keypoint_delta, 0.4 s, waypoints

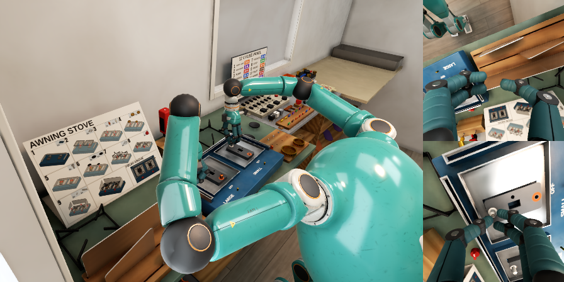R 114 645 986, 6 100 -7, 59 -9 -80, 2, tips 0 -9 143, 12 14 146, -12 7 144. L -47 527 572, 0 100 0, -90 0 -43, 20, tips 0 19 129, 12 -18 131, -12 -18 131. Base. Camera 752, 3 55 83, 100 -5 0

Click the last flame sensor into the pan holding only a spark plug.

R500486500492501513508498488t500492502i500503500m500510503 L500500500496501498504501502t500500500i500500500m500500500 B500500500
